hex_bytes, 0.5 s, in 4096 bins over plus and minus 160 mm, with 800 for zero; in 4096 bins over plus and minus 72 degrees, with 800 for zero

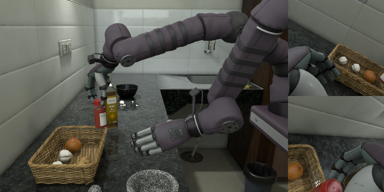R -163 259 843, 0 100 0, -68 0 73, 30, tips 16 19 139, 24 63 140, 6 64 140, -9 36 57, -23 36 52. L 10 326 697, -51 51 70, 80 -1 59, 71, tips 15 1 140, 21 -85 141, 4 -85 141, -13 -86 136, -27 -87 120. Camera 467, 0 27 96, 100 0 0

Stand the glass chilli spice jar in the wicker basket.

8A09228787FC80E6C1DD9800800800800800800800800800800800800800800800A517395A277970E8486278008008008008008007FF8107FD800800800800800800
